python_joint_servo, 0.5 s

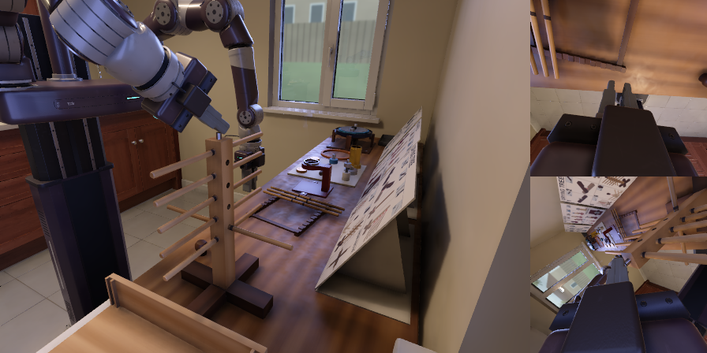R joints 7 58 4 64 -123 -72 162, 595 -77 370, 4 80 -60, -28 -56 -78, 0. L joints 8 62 16 92 3 10 -13, 440 239 102, -1 -1 -100, -3 -100 1, 16. Torso joints 889. Base. Camera 921 -453 469, -49 79 -37, 85 53 2
right.servo_j([0.127, 1.018, 0.076, 1.117, -2.143, -1.263, 2.820])
right.gripper.move(0.000)
left.servo_j([0.137, 1.074, 0.286, 1.608, 0.057, 0.178, -0.219])
left.gripper.move(0.016)
torso.move(0.889)
base.move(0.000, 0.000, 0.000)

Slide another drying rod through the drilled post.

right.servo_j([0.123, 1.025, 0.078, 1.115, -2.151, -1.255, 2.825])
left.servo_j([0.412, 1.239, 0.257, 1.425, -0.002, 0.224, -0.468])
